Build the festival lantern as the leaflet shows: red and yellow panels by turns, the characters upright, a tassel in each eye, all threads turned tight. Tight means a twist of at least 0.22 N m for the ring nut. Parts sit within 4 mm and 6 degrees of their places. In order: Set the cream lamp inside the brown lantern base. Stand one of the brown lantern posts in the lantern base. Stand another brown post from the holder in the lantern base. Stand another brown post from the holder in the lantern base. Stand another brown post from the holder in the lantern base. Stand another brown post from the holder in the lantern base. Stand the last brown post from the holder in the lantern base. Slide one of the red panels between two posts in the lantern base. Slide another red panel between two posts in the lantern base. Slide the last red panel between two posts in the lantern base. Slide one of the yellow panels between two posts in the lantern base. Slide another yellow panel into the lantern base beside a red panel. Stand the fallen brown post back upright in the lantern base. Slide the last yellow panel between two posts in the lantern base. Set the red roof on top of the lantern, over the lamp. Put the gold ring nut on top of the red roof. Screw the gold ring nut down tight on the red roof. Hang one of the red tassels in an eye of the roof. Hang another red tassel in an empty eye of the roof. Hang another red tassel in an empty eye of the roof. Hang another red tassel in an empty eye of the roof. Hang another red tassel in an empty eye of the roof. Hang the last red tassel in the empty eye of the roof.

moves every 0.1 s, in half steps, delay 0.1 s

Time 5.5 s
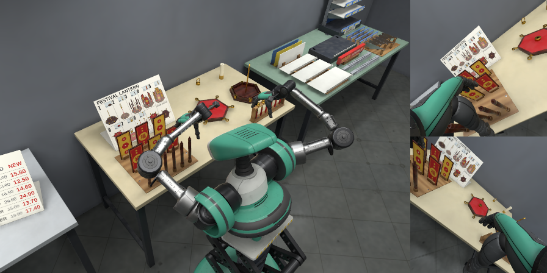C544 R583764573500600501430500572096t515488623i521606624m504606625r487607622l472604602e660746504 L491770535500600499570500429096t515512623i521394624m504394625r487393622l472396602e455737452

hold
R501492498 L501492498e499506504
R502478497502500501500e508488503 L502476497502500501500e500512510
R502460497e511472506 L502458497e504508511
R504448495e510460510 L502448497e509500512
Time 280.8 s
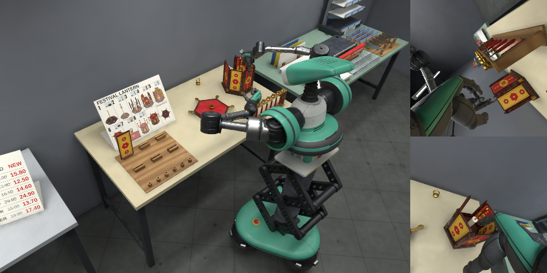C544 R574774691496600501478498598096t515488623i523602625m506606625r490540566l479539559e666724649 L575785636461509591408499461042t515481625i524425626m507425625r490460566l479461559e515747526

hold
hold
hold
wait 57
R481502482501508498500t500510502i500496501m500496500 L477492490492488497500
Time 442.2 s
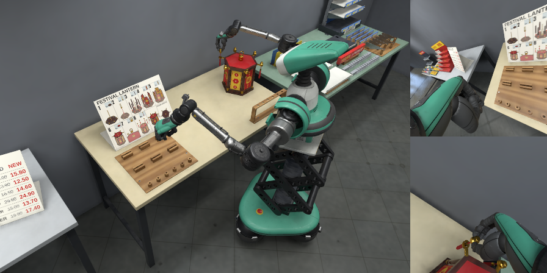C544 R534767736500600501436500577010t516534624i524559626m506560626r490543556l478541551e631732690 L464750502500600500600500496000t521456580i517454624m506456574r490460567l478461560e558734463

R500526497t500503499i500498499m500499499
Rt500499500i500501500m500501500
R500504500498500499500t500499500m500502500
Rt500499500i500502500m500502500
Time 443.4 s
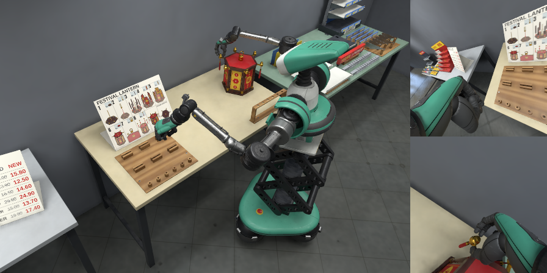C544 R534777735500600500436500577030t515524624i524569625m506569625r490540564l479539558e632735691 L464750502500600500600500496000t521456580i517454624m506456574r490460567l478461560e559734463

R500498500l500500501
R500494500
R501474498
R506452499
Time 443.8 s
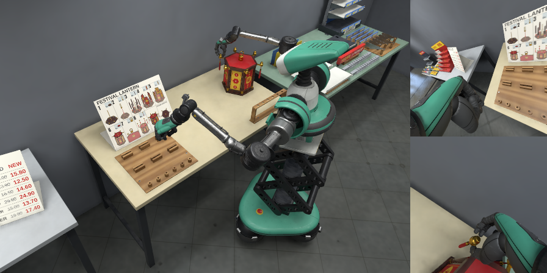C544 R534777735500600500436500577029t515525624i524568625m507569625r490540566l479539559e632734691 L464750502500600500600500496000t521456580i517454624m506456574r490460567l478461560e559734463

R517434501
R528424504
R535420504
R536422503
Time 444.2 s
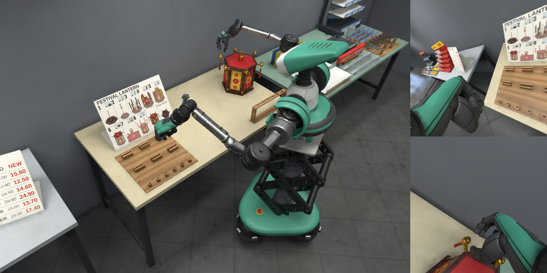C544 R537764735500600500436500577029t515525624i524568625m507569625r490540566l479539559e634731691 L464750502500600500600500496000t521456580i517454624m506456574r490460567l478461560e559734463

R532436502e516476502
R522452502e510478500
R512474501
R504488501
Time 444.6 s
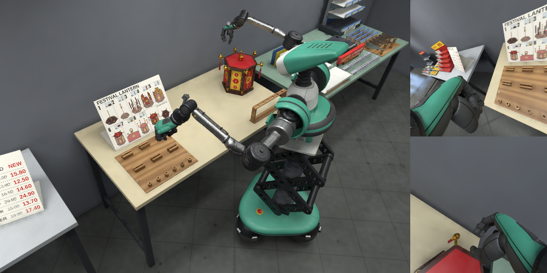C544 R544751736500600500436500577029t515525624i524568625m507569625r490540566l479539559e638726691 L464750502500600500600500497000t521456580i517454624m506456574r490460567l478461560e558735463

hold
hold
hold
hold
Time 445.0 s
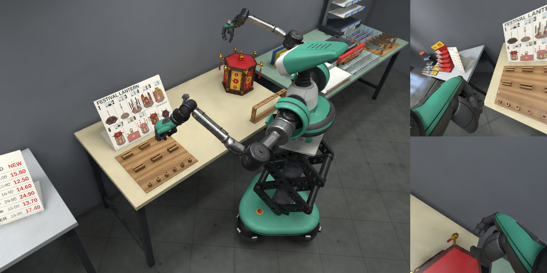C544 R544749736500600500436500577029t515525624i524568625m507569625r490540566l479539559e638726691 L464750502500600500600500496000t521456580i517454624m506456574r490460567l478461560e558735463

hold
hold
hold
hold
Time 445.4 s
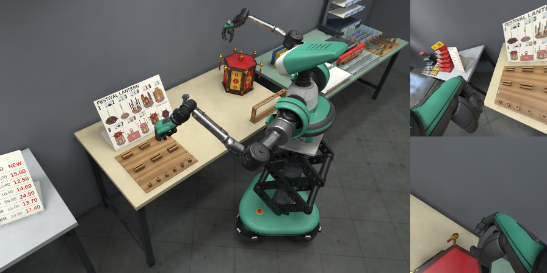C544 R544749736500600500436500577029t515525624i524568625m507569625r490540566l479539559e638726691 L464750502500600500600500496000t521456580i517454624m506456574r490460567l478461560e558735463

hold
hold
hold
hold
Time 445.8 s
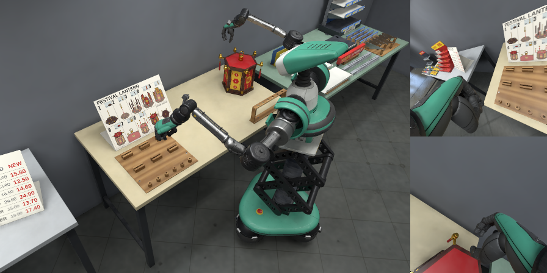C544 R544749736500600500436500577029t515525624i524568625m507569625r490540566l479539559e638726691 L464750502500600500600500496000t521456580i517454624m506456574r490460567l478461560e558735463

done
